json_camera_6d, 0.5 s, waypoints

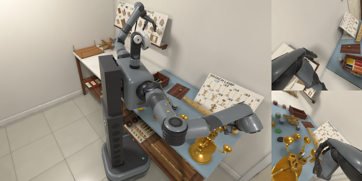R 499 223 869, -5 76 65, 26 -61 74, 0, tips 17 35 107, 25 55 110, 6 45 64, -13 42 57. L 123 -565 1439, -4 77 63, -99 7 -16, 96, tips 17 13 122, 29 -106 123, 6 -107 125, -18 -107 121. Base. Camera 966, 5 -77 -63
{"right": {"position": [0.499, 0.223, 0.869], "rotation": [-0.963, -0.209, 0.170, 0.265, -0.614, 0.743], "gripper": 0.000, "thumb": [0.017, 0.035, 0.107], "index": [0.025, 0.055, 0.110], "middle": [0.006, 0.045, 0.064], "ring": [-0.013, 0.042, 0.057]}, "left": {"position": [0.123, -0.565, 1.439], "rotation": [0.166, 0.632, -0.757, -0.985, 0.073, -0.156], "gripper": 0.096, "thumb": [0.017, 0.013, 0.122], "index": [0.029, -0.106, 0.123], "middle": [0.006, -0.107, 0.125], "ring": [-0.018, -0.107, 0.121]}, "base": [0.000, 0.000, 0.000]}

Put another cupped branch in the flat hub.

{"right": {"position": [0.479, 0.228, 0.875], "rotation": [-0.970, -0.190, 0.153, 0.240, -0.632, 0.737], "gripper": 0.000, "thumb": [0.020, 0.052, 0.098], "index": [0.024, 0.037, 0.095], "middle": [0.006, 0.045, 0.063], "ring": [-0.013, 0.041, 0.057]}, "left": {"position": [0.123, -0.565, 1.439], "rotation": [0.166, 0.631, -0.758, -0.985, 0.071, -0.157], "gripper": 0.096, "thumb": [0.017, 0.013, 0.122], "index": [0.029, -0.106, 0.123], "middle": [0.006, -0.107, 0.125], "ring": [-0.018, -0.107, 0.121]}, "base": [0.000, 0.000, 0.000]}
